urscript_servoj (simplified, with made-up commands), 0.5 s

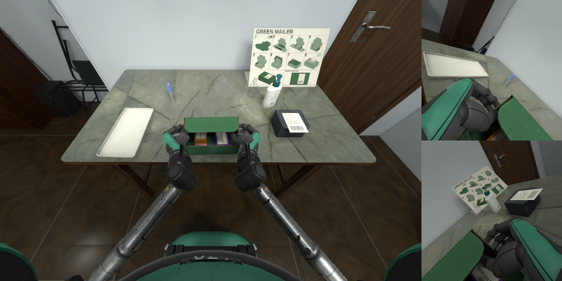R joints -1 19 -33 123 -45 -58 133, 498 -96 867, 79 46 -40, 50 -86 -1, 22, tips 18 29 124, 28 67 125, 5 64 125, -12 63 121, -28 63 110. L joints 0 14 -36 120 -56 -64 140, 500 101 872, 87 -34 -36, -37 -93 -1, 0, tips 17 -39 124, 25 -53 125, 6 -53 126, -10 -43 56, -22 -41 51. Torso joints 238. Base. Head 0 45. Camera 137 1 1282, 61 0 -79, 0 -100 0
right: servoj([-0.0216, 0.3251, -0.5734, 2.1488, -0.7872, -1.0117, 2.3289])
right: rq_move(197)
right: set_thumb([0.018, 0.029, 0.124])
right: set_index([0.028, 0.067, 0.125])
right: set_middle([0.005, 0.064, 0.125])
right: set_ring([-0.012, 0.063, 0.121])
right: set_little([-0.028, 0.063, 0.110])
left: servoj([0.0063, 0.2488, -0.6265, 2.0926, -0.9706, -1.1244, 2.4398])
left: rq_move(255)
left: set_thumb([0.017, -0.039, 0.124])
left: set_index([0.025, -0.053, 0.125])
left: set_middle([0.006, -0.053, 0.126])
left: set_ring([-0.010, -0.043, 0.056])
left: set_little([-0.022, -0.041, 0.051])
set_torso([0.238])
set_base([0.000, 0.000, 0.0000])
set_head([0.0003, 0.7858])

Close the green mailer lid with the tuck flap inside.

right: servoj([0.2411, 0.8818, -0.4880, 2.3417, 0.1733, -1.0638, 1.7964])
right: rq_move(82)
right: set_thumb([0.016, 0.007, 0.124])
right: set_index([0.021, 0.087, 0.125])
right: set_middle([0.004, 0.086, 0.125])
right: set_ring([-0.013, 0.087, 0.121])
right: set_little([-0.028, 0.089, 0.109])
left: servoj([0.0031, 0.2562, -0.6248, 2.0935, -0.9423, -1.1180, 2.4237])
left: set_thumb([0.019, -0.071, 0.107])
left: set_index([0.019, -0.036, 0.117])
left: set_middle([0.004, -0.037, 0.116])
left: set_little([-0.021, -0.042, 0.051])
set_base([0.000, 0.000, -0.0001])
